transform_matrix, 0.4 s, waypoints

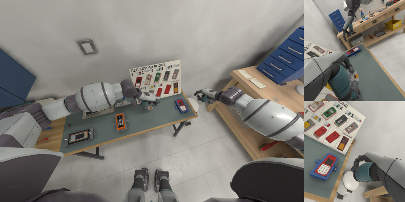R 561 -372 96, -1 0 -100, 98 18 -1, 0, tips 44 96 117, 40 136 149, 7 50 80. L 499 28 97, -8 -4 -100, -39 92 0, 18, tips 24 -31 133, 25 -84 135, 8 -54 86. Base. Head 2 56. Camera 110 2 759, 56 2 -83, 3 -100 0
right matrix: -0.180 0.984 -0.009 0.561 0.984 0.180 0.002 -0.372 0.004 -0.009 -1.000 0.096; gripper: 0.000; thumb: 0.044 0.096 0.117; index: 0.040 0.136 0.149; middle: 0.007 0.050 0.080
left matrix: -0.917 -0.390 -0.084 0.499 -0.388 0.921 -0.038 0.028 0.092 -0.002 -0.996 0.097; gripper: 0.018; thumb: 0.024 -0.031 0.133; index: 0.025 -0.084 0.135; middle: 0.008 -0.054 0.086
base: 0.000 0.000 0.000
head: 0.034 0.977

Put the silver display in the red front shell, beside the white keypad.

right matrix: -0.180 0.984 -0.009 0.561 0.984 0.180 0.001 -0.371 0.003 -0.008 -1.000 0.096
left matrix: -0.917 -0.390 -0.084 0.499 -0.388 0.921 -0.039 0.028 0.092 -0.003 -0.996 0.097; gripper: 0.015; thumb: 0.024 -0.032 0.132; index: 0.026 -0.081 0.134; middle: 0.008 -0.054 0.085
base: 0.003 -0.008 -0.003
head: 0.032 0.977
